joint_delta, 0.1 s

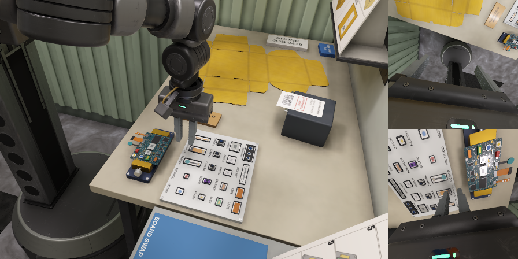R joints 95 25 -112 99 -69 1 78, 521 -193 51, 1 0 -100, -100 8 -1, 20. L joints 127 23 -93 133 -74 33 -156, 362 137 308, 0 0 -100, 0 -100 0, 110. Torso joints 716. Base. Camera 637 -710 530, -14 75 -65, 98 21 4

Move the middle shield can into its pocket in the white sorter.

R498546501615492462562500 L498500499501500497501500 T502 B500500500
